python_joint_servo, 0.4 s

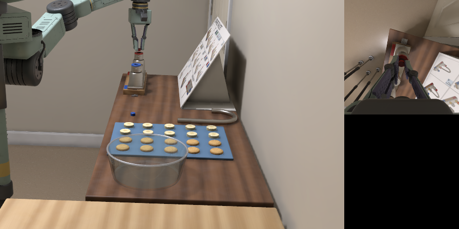R joints -49 106 83 49 82 106 110, 825 259 139, 0 1 -100, 93 -37 0, 14. Torso joints 617. Base. Camera -325 -1429 558, 59 74 -33, 79 -61 5
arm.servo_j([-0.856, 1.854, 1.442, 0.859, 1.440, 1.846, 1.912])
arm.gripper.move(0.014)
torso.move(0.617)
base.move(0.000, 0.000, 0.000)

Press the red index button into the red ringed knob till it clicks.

arm.servo_j([-0.862, 1.841, 1.445, 0.875, 1.442, 1.835, 1.906])
arm.gripper.move(0.011)
